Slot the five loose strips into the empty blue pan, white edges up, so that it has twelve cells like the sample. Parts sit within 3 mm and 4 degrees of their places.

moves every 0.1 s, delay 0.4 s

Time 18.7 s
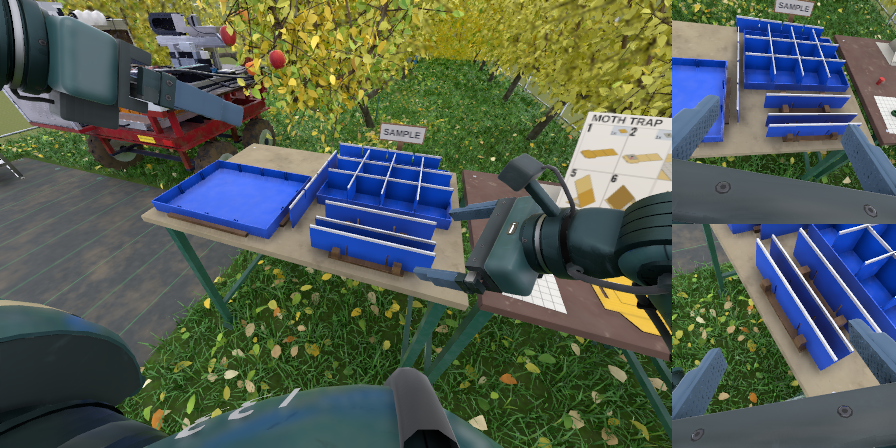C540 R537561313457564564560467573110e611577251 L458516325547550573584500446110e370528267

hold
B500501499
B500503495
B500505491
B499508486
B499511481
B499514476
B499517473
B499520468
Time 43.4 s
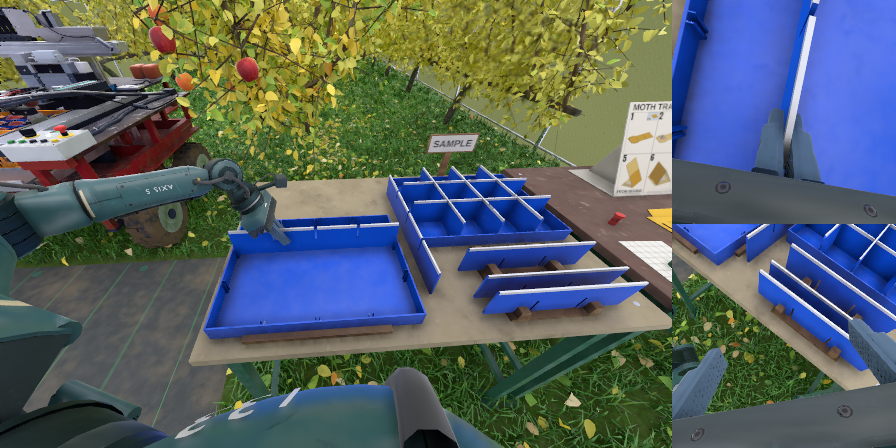C540 R619557274457564564560467573110e618575192 L467604354546589502507499400004e389545300

L500500500500500500526
hold
hold
hold
hold
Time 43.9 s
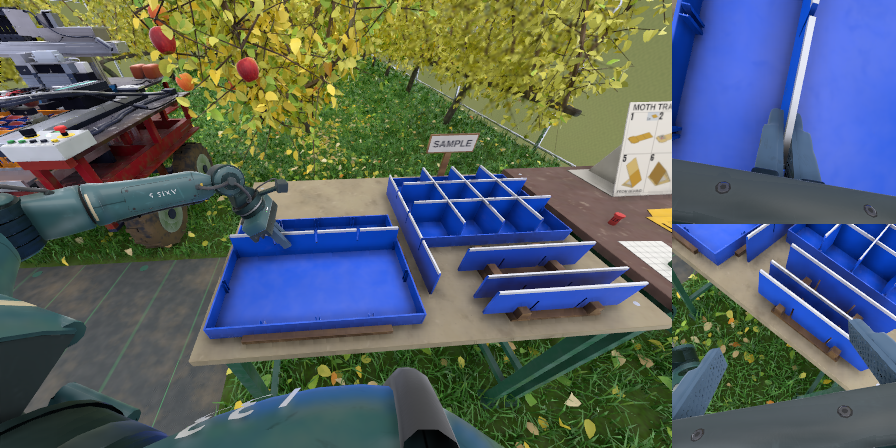C540 R619557274457564564560467573110e618575192 L467606354546589502507499400007e389545300

hold
hold
hold
L495490500
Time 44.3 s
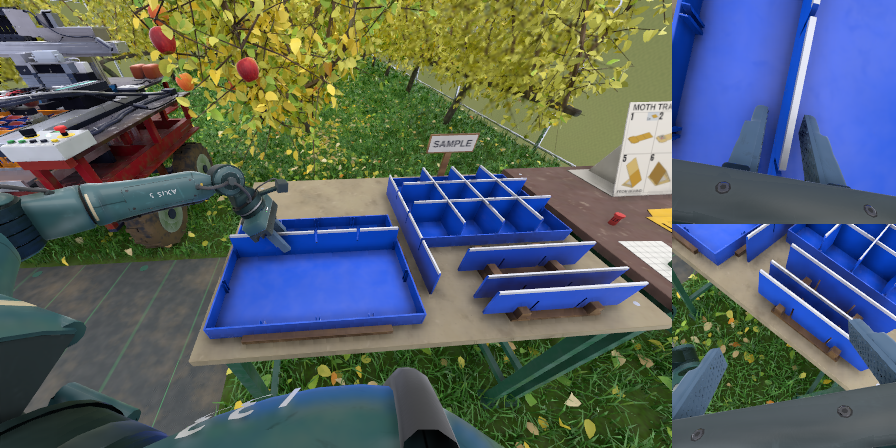C540 R619557274457564564560467573110e618575192 L467606354546589502507499400030e389545300

L489479499
L486468499500499500500
L488466499500497500500
L505473499500491500500
L523484498500485500500
L534492499500483500500e510494512
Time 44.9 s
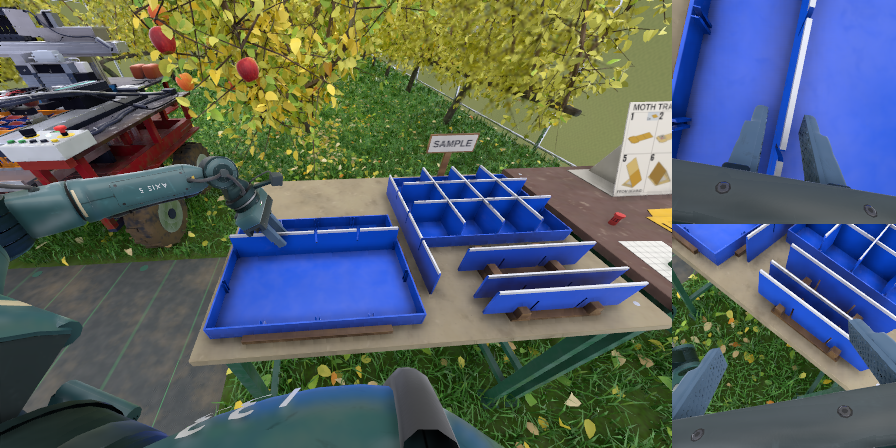C540 R619557274457564564560467573110e618575192 L463598353546589503508499400030e386543297

L537495499500482499500
L537497499500482499500
L537499498500482500500
L538500499500481500500
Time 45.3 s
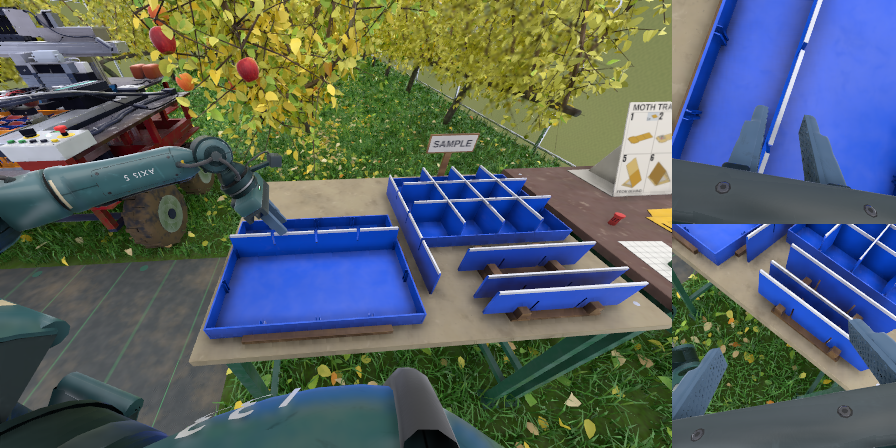C540 R619557274457564564560467573110e618575192 L470590353544589512527499404030e388540299

L538500499501481500500
L537500498501482499500
L537501498500482499500
L538501498500481500500e539498521
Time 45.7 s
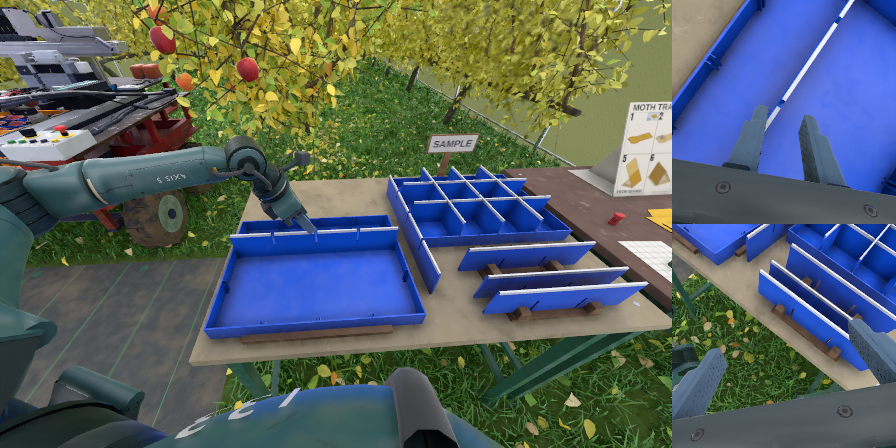C540 R619557274457564564560467573110e618575192 L487589352540589524552499415030e397539307

L538501499500481500500e544495520
Re500501500 L537500499500481500500e545498517
L537500498500481500500e548502514
L537500498501482500500e549499511
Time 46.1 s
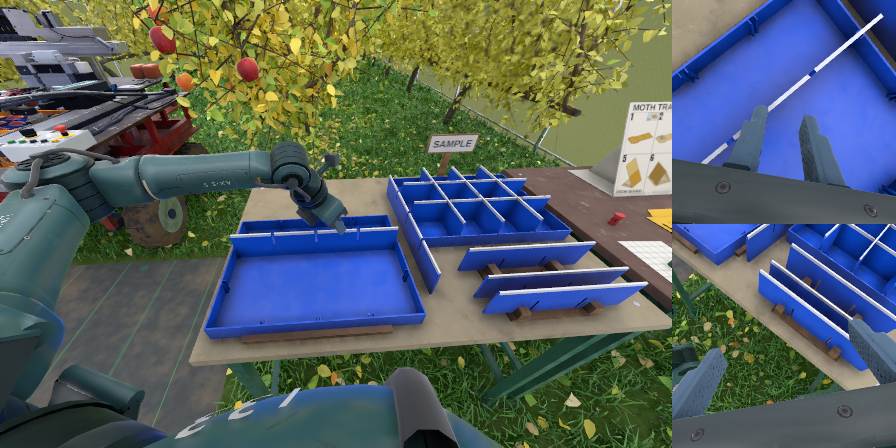C540 R619557274457564564560467573110e618575192 L503590352532589534573500432030e412540316

L537501498501482500500
L536500498500482500500
L536499498500481499500
L536501498501482500500
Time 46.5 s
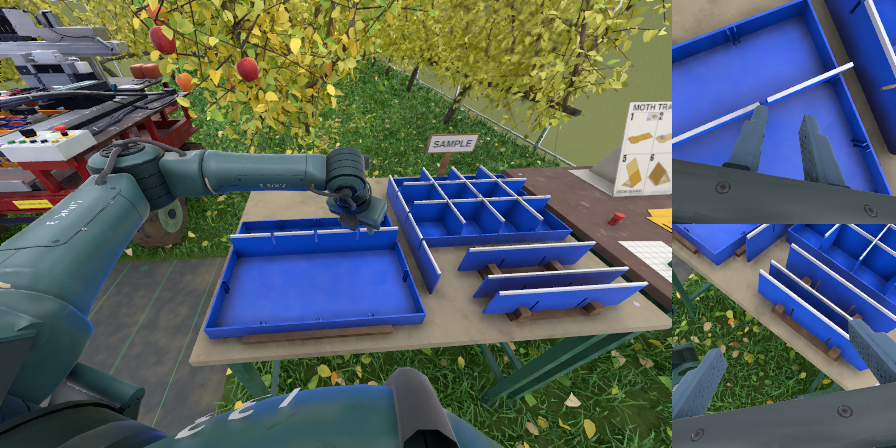C540 R619556274457564564560467573110e619575192 L519589351521588542589501455030e433538323

L537502498501482500500
L536503497501482500500
L533504497500484500500
L525506498500488500500
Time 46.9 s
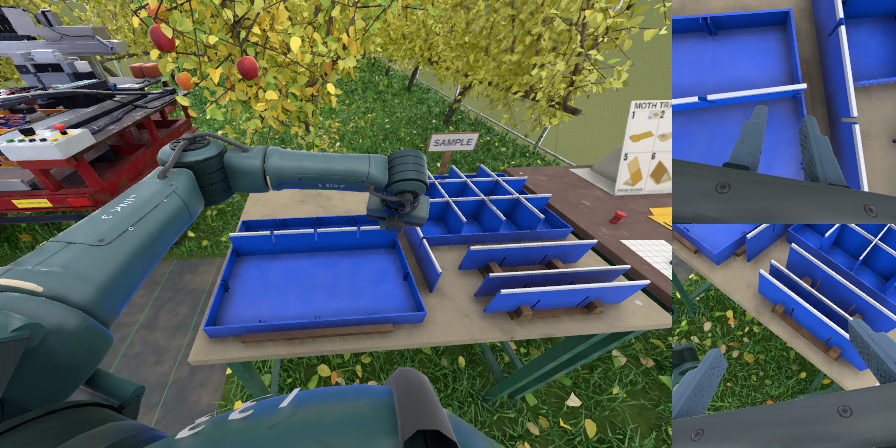C540 R619555274457564564560467573110e619574193 L535588350508588546598501481030e455538323

L517507499501492500500
L508505499501496500500
hold
hold
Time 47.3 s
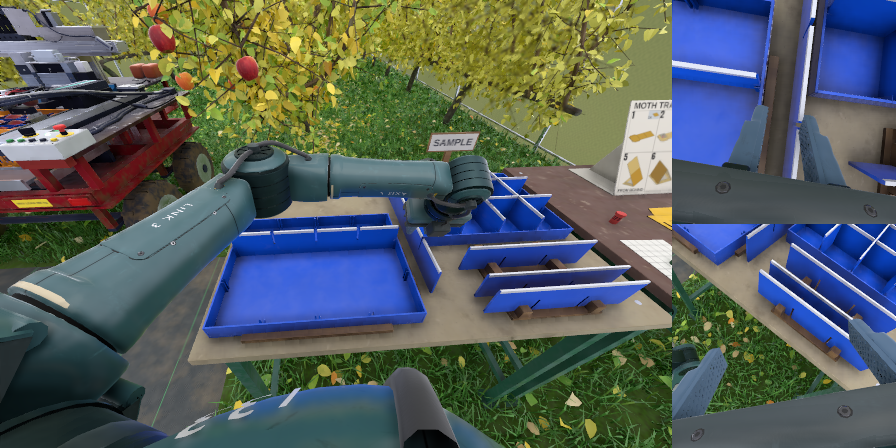C540 R619556274457564564560467573110e619574193 L549590349497588547600501505030e475539317

Re497496499 L501509505500500499500
L501518510
L500523512
L500524513
